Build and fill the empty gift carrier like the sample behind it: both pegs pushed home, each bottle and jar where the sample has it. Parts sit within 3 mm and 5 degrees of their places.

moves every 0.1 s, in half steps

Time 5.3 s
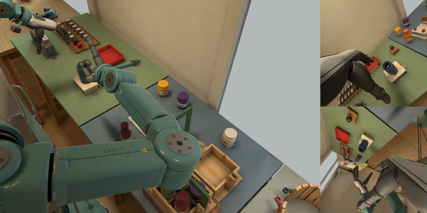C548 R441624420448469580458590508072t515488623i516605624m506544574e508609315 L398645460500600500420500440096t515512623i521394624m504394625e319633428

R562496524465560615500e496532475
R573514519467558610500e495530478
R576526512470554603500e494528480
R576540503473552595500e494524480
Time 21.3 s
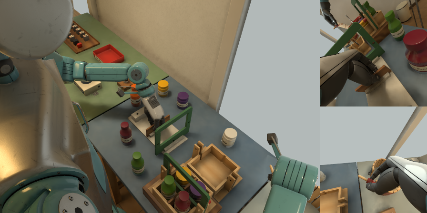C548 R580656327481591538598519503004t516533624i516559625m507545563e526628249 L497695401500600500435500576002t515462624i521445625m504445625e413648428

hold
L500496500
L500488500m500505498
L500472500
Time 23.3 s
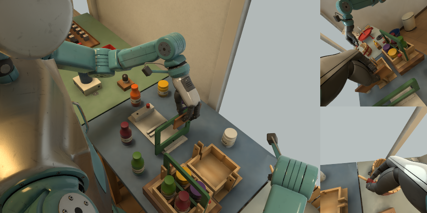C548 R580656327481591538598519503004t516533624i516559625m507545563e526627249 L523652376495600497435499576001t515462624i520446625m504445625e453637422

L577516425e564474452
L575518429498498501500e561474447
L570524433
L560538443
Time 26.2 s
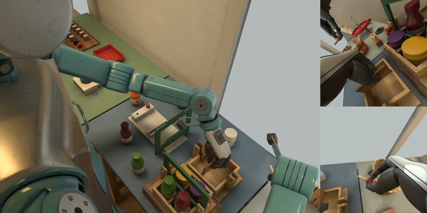C548 R580656327481591538598519503004t515533624i516559625m507545563e526627249 L545685354494600496436500577001t515462624i520446625m504445625e468633402

L498510497504500495500
L498512497505500494500
L496514498505500494500
L496510498504500495500
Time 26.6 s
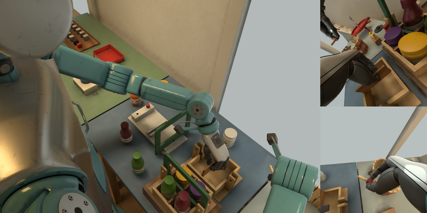C548 R580656327481591538598519503004t515533624i516559625m507545563e526627249 L545687354499600499436500577001t515462624i520446625m504445625e467635402

L499506498503500498500
L500502500
hold
hold
hold
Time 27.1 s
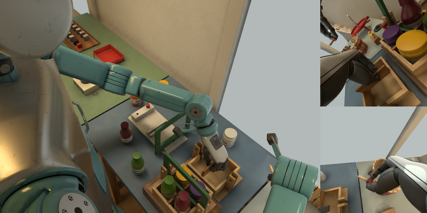C548 R580656327481591538598519503004t515533624i516559625m507545563e526627249 L545688354500600501436499577001t515462624i520446625m504445625e466636402

L500504500
L500510500
L500518500
L500526500
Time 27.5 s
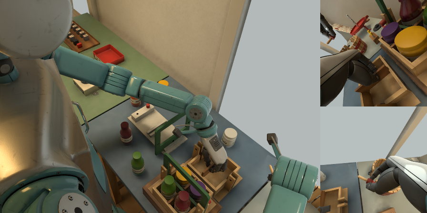C548 R580656327481591538598519503004t515533624i516559625m507545563e526627249 L545691354500600501436499577001t515462624i520446625m504445625e466636401

L500528500t500487496m501506498
L500526500e502500499
L500520500e504494505
L500512500t500490497i500507498m500504498e504494505
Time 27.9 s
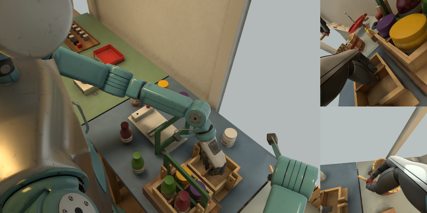C548 R580656327481591538598519503004t515533624i516559625m507545563e526628249 L545696354500600501436499577001t514462624i520446625m504445626e467636401

L500506500t500497499i500502499m500501499
Lt500501500i500499500m500499500
Lt500501500m500499500
Lt500502500i500498500m500498500
Rt503510497i501492497 Lt500502500i500498500m500497500
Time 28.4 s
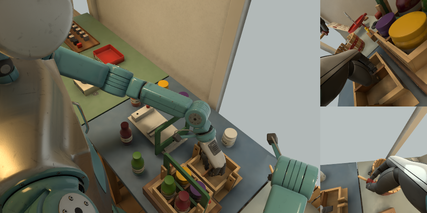C548 R580656327481591538598519503004t515533624i516559625m507545563e526628249 L545696354500600501436499577004t514464625i520444625m504444626e467636401

Lt500506500i500494500m500493500
Lt501505500
hold
hold
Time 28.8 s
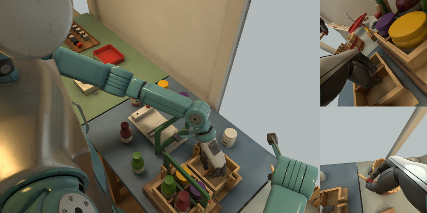C548 R580656327481591538598519503004t517534624i516559625m507545563e526628249 L545696354500600501436499577015t515469625i521439625m504438626e467636401

hold
Li501499500
hold
Rt500509497i501491497
hold
L500498500
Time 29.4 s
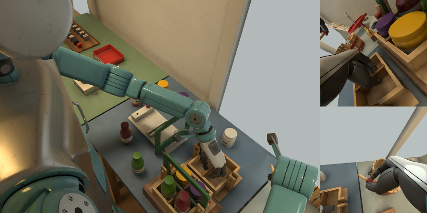C548 R580656327481591538598519503004t517534624i516559625m507545563e526628249 L545696354500600501436499577017t515469625i521437625m504437626e467636401

L500484500
L500468500t500501500i500499500
L498442504498500501500
L493424510495500504500m500499500
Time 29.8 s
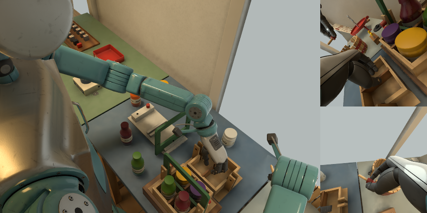C548 R580656327481591538598519503004t517534624i516559625m507545563e526628249 L545689354500600500436499577018t515470625i522437625m504437626e467634404

L474420532495500506500t500501500
L455428553493500508500t500501500i500499500m500498500
L443436565493500508500
L440438567493500510500t500502500i500498500
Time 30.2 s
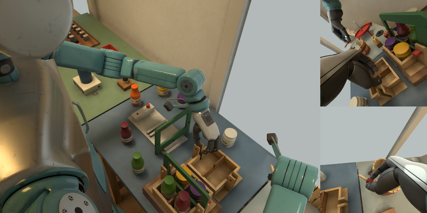C548 R580656328481591538598519503004t517534624i516559625m507545563e526628249 L535672365495600495435500576020t515471625i522436625m504435626e462632417

L440436567493500510500t500501500
L443436567493500508500t500502500m500499500
L441438569493500508500e455474563
L442440566493500510500i500499500m500498500
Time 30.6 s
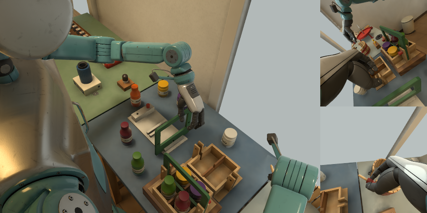C548 R580656327481591538598519503004t517534624i516559625m507545563e526628249 L522658379489599491435500576023t515473625i522434625m504434626e452628431

L447454559493500510500
Rt499509497 L457474550493500508500
L476506531495500506500
L491530512
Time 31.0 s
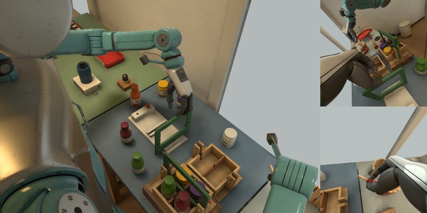C548 R580656328481591538598519503004t515534624i516559625m507545563e526627249 L515655388485598487435500576025t515473625i522433625m504433626e444626438

L501528502
hold
hold
hold
L500504500
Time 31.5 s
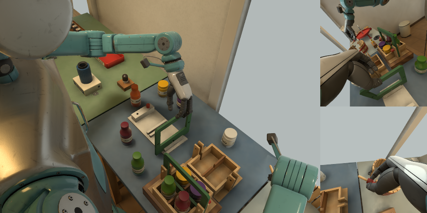C548 R580656327481591538598519503004t515534624i516559625m507545563e526627249 L515658388484598487435500576025t515473625i522433625m504433626e444627438

L500510500
L500522500
L500530500
L500536500
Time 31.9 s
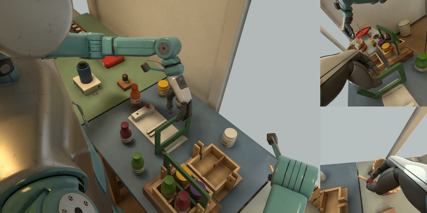C548 R580656327481591538598519503004t515534624i516559625m507545563e526627249 L515662388484598487435500576025t515473625i522433625m504433626e443629437

L500534500t500496500i500502500m500504500
L500524500t500494500i500505500m500506500
L500516500
Lt500498500i500501500m500501500
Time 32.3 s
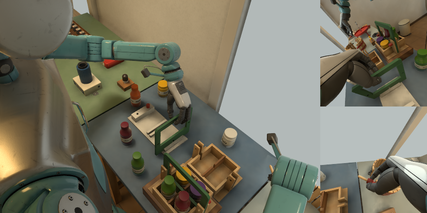C548 R580656327481591538598519503004t515534624i516559625m507545563e526627249 L515668388484598487435500576015t515468625i522438625m504438626e442631436

L500502500t501494498i499503499m500503499
Lt500499500i500502500m500501500
Li499500500
Rt502509497 Lt500497499i500502499m500501499
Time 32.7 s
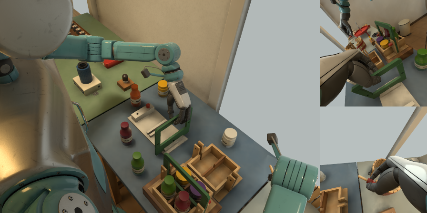C548 R580656327481591538598519503004t515534624i516559625m507545563e526627249 L515668388484598487435500576012t515466624i521439625m504439626e442631436

Lt500499500i500501500m500502500
Lt500496499i500503500m500502499
Lt501491498i500506499m500504499
Lt501485495i499510497m500505498
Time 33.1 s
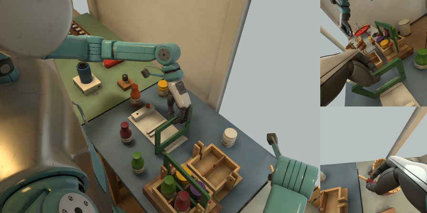C548 R580656327481591538598519503004t516534624i516559625m507545563e526627249 L515668388484598487435500576005t516462623i521442625m504442625e442631436

Lt500503501i500499501m500499501
Lt500497499i500503499m500501500
Lt501490496i500507497m500504498
Lt501487496i500509497
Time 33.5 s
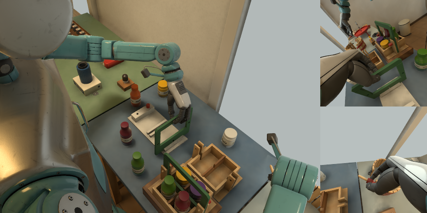C548 R580656327481591538598519503004t516534624i516559625m507545563e526627249 L515668388484598487435500576004t515461623i521443624m504442625e442631436

Lt502484494i499510496m500505498
Lt502484494
Lt502483494i499511496m500506498
hold
Lt502483493
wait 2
L500492500
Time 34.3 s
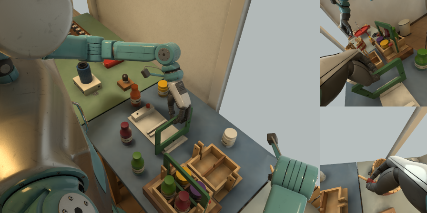C548 R580656327481591538598519503004t516534624i516559625m507545563e526627249 L515667388484598487435500576003t515460623i521443625m503442625e442631436

L500482500
L500468500500496500500
L500458500500490500500
L498452501500480500500
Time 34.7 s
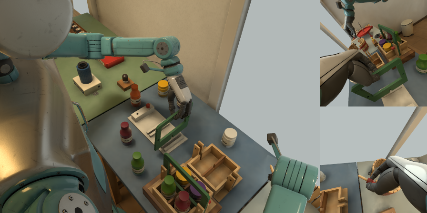C548 R580656327481591538598519503004t516534624i516559625m507545563e526627249 L515661388485598486433500574002t515460623i521442625m503442625e442629437

L498448501500470500500i500513495
L502448499500466500500
L506452495498464501500
L512460489498464501500
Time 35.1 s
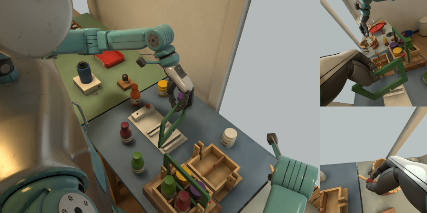C548 R580656327481591538598519503004t516534624i516559625m507545563e526627249 L516650387489598482415500553003t515460623i522443625m503442625e441626440

L518466484500464500500
L526474475500464500500
L533480470500464500500
L536484468500464500500
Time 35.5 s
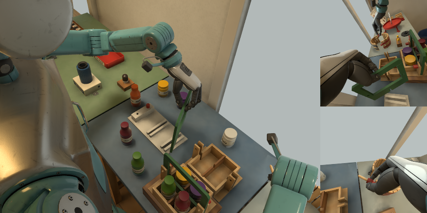C548 R580656327481591538598519503004t516534624i516559625m507545563e526627249 L522645382494598480404500529003t515460623i522443625m503442625e446626437

L538486467500464500500
L536486465500464500500
L536486465500462500500
L536486465500462500500
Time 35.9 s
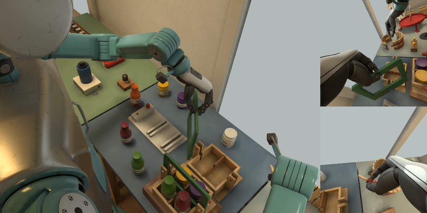C548 R580656327481591538598519503004t516534624i516559625m507545563e526627249 L529642375499598479400500505003t515460623i522443625m503442625e455626430

L536486465500464500500
L538486467502464499500
L538486464502464499500
L538488464500464500500e546482451
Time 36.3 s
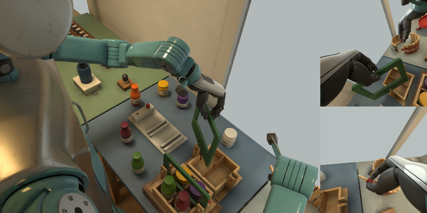C548 R580656327481591538598519503004t516534624i516559625m507545563e526627249 L538639367505598480403500475003t515460623i522443625m503442625e466624420

L538486464500464500500e547470455
Rt500509498i502490497 L538486467500464500500e545462457
L535488466500464500500e541466452
L530498470502464499500e534472452
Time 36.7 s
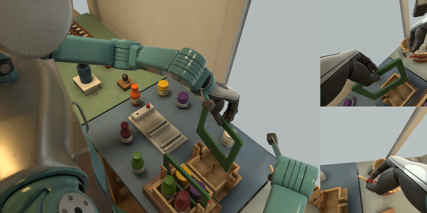C548 R580656327481591538598519503004t515533624i516559625m507545563e526627249 L546636360510598482413499450003t515460623i522443625m503442625e475617410

L524512475502466499500e527476460
L515526486499472498500e516482478
L506534495499480498500e507490492
L500526500500490500500e502498499
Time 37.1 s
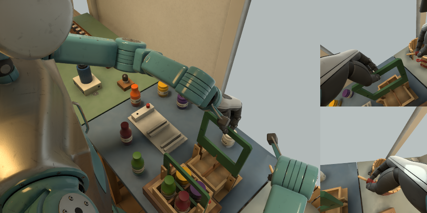C548 R580656328481591538598519503004t515533624i516559625m507545563e526628249 L549642357513598484424500435003t515460623i522443625m503442625e479614404

hold
Lt501484494m501507497
hold
hold
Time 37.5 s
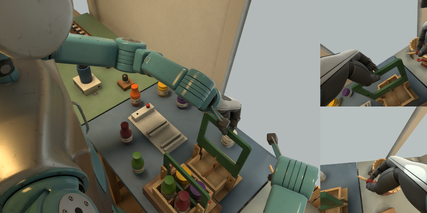C548 R580656327481591538598519503004t515533624i516559625m507545563e526628249 L549642357513598484424500435003t515461623i522443625m504442625e479614404

L500500500
L500502500502500499500e501490504
L499504498503498498500e502484506
Rt502510497i501491497 L499504498502498496500e504486505
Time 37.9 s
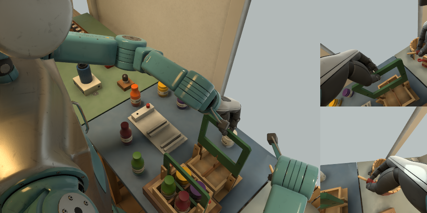C548 R580656327481591538598519503004t515533624i516559625m507545563e526627249 L549643357514598485424501435003t515461624i522444625m504442625e479612405

L497506500502498496500e502490503
L497506500505496496500e502490503
L499508498505498496500e503490500
L498510497503498498500e503492500
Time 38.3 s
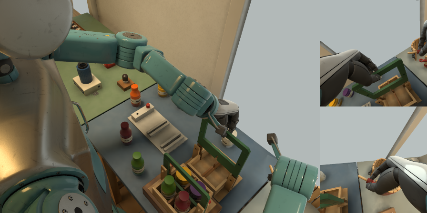C548 R580657327481591538598519503004t516533624i516559625m507545563e526627249 L549645357517598488426505433003t515461624i522444625m504442625e480610405

L499510498t502483493i498512495e501494502
L500512500e501492504
L500512500e501490504
L498512501e501492504
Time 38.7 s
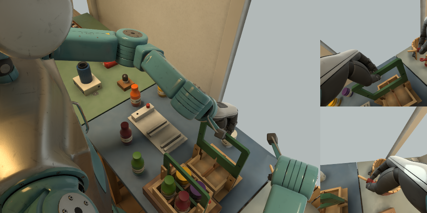C548 R580656327481591538598519503004t516533624i516559625m507545563e526627249 L549647357518598489426506433003t515461623i520443625m504443625e480608406

L500512500e501492504
L500508500e502490503
L500504500
hold
hold
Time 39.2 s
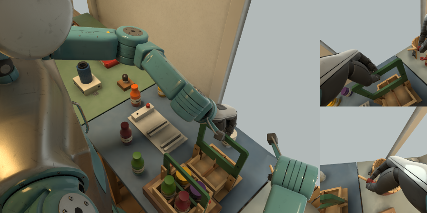C548 R580656327481591538598519503004t516533624i516559625m507545563e526628249 L549649357518598489426506433003t515461623i520443625m504443625e481607406

L500506500
L500514500
L500526500
L501532502498502501500
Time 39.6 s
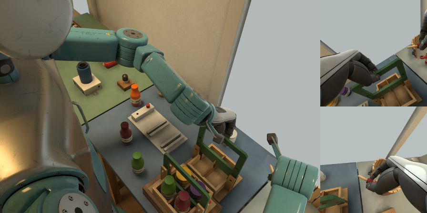C548 R580656327481591538598519503004t516533624i516559625m507545563e526628249 L549653357518598489426506433003t515461623i520443625m504443625e480608406

L500532500
L500528500
L500530500
L500534500
